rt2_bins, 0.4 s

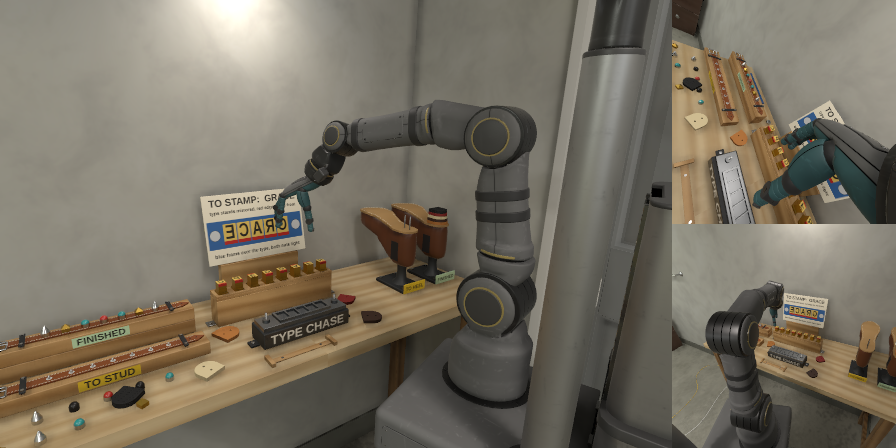R 494 23 290, -1 0 -100, 98 22 -1, 69, tips 13 0 106, 17 81 107, 3 84 106. Base. Camera -108 665 527, 58 -77 -26, -79 -61 2

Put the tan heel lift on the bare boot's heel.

0 182 160 63 127 127 153 8 128 128 128 128 128 128 128 128 128 128 128 128
